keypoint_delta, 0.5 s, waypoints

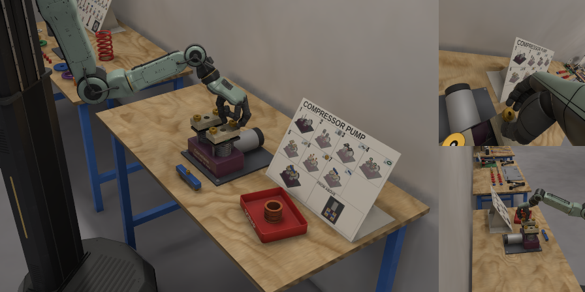R 39 911 1593, 0 100 0, 94 0 -35, 34, tips 19 29 148, 31 82 149, 8 83 149, -14 49 77. Base. Camera 1103, 0 54 84, 100 1 0

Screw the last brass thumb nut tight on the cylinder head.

R499501500495500466506500535t500500500i500499500m500500500r500499503 B500500500
